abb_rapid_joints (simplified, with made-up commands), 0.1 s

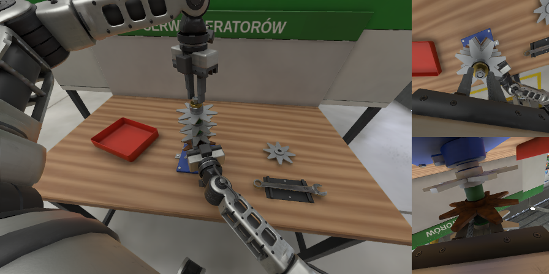R joints 26 -8 -66 78 -56 -24 75, 456 241 117, 73 69 0, -69 73 0, 26. L joints 111 49 -96 96 104 -99 -146, 456 241 280, 0 0 -100, -22 -98 0, 28. Torso joints 374. Base. Head 27 43. Camera 114 37 492, 65 33 -68, 45 -89 0
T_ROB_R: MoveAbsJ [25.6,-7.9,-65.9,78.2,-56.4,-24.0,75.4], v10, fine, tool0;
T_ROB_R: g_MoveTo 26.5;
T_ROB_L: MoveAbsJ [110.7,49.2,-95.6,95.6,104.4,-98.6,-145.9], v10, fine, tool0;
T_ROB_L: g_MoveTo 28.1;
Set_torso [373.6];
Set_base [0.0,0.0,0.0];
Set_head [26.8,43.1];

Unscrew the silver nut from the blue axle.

T_ROB_R: g_MoveTo 16.7;
T_ROB_L: MoveAbsJ [110.7,49.2,-95.6,95.6,104.4,-98.6,-146.0], v10, fine, tool0;
T_ROB_L: g_MoveTo 18.0;
